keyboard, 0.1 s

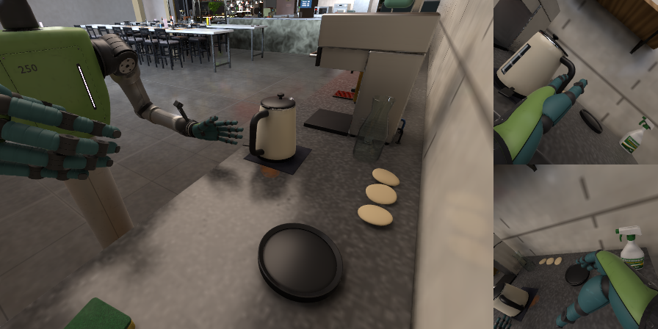R -203 112 258, 44 52 73, 84 6 -54, 96, tips 15 -12 123, 21 106 124, 4 106 125, -13 107 122, -28 104 102. L -127 362 682, 17 5 -99, -96 24 -15, 48, tips 68 -88 87, 35 -145 93, 6 -157 98, -23 -148 94, -49 -124 82. Camera 470, -1 56 83, 100 1 0

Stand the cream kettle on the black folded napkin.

L> a1 w1
